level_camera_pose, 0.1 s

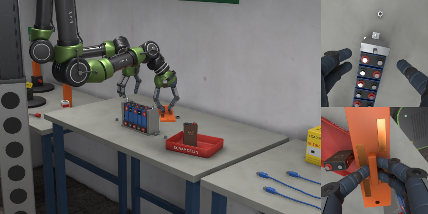R 22 526 1842, 1 100 0, -100 1 -6, 6, tips 0 -13 145, 12 10 146, -12 10 146. L -145 546 2170, -10 99 8, 65 0 76, 70, tips 0 44 145, 12 -43 147, -12 -43 147. Base. Camera 708, 0 27 96, 100 0 0
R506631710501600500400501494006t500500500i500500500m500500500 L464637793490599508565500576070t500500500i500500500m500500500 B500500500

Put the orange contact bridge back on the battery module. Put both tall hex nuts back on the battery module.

R499629726500600500402500480000t500513495i500487494m500487494 L453642804494600505561500580070
